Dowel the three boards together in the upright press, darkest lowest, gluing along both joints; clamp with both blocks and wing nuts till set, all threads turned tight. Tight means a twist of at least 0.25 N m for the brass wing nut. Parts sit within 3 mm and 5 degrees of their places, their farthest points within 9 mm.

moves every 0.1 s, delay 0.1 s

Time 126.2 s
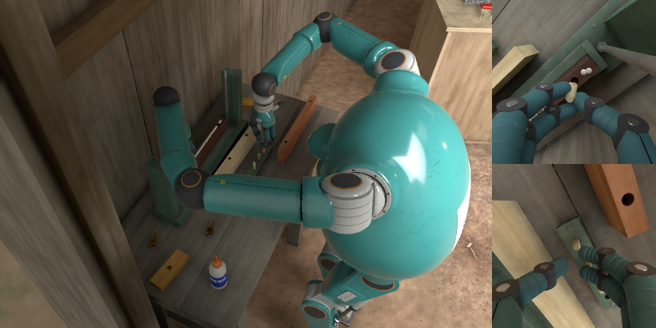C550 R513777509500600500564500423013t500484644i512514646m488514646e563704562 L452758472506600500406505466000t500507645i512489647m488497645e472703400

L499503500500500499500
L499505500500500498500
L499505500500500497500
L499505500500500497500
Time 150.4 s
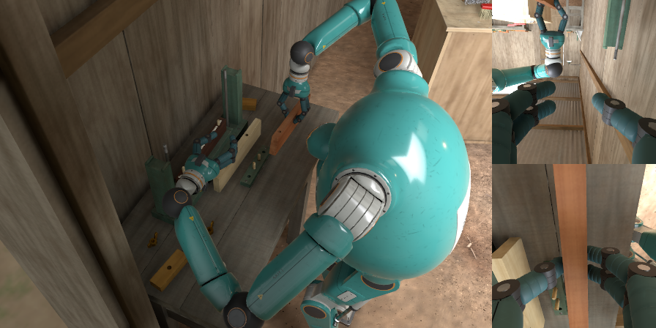C550 R537765526491598482590500457015t500485644i512517646m488517646e604687572 L483725460543500590410500543038t500528646i512472647m488473647e499746347

R474474477482499508500 L500501500
R476475479482499509500
R479478481482499509500
R480480482482500508500
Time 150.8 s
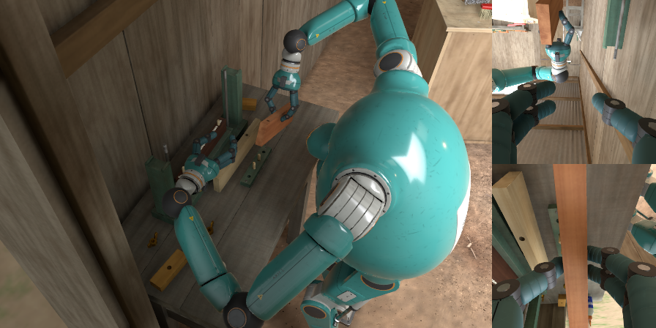C550 R525754515480588456591499458015t500485644i512517646m488517646e602686572 L483725460543500590410500543038t500528646i512472647m488473647e499746347

R481481483482500508500
R482481483482499508500
R483482484482499509500
R483482484482499509500
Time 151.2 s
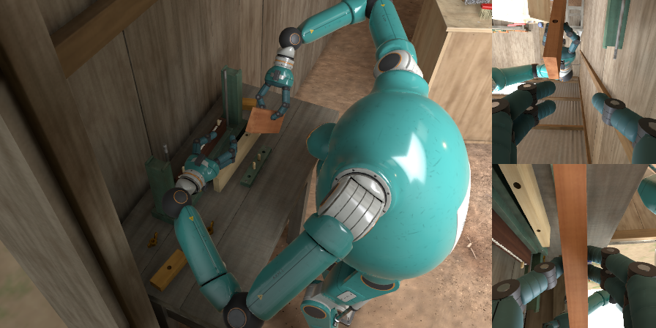C550 R517745507472570435591499459015t500485644i512517646m488517646e602690573 L483725460543500590410500543038t500528646i512472647m488473647e499746347

R483483484482499508500
R483483484482499508500
R483483484482500508500
R483483484482500508500
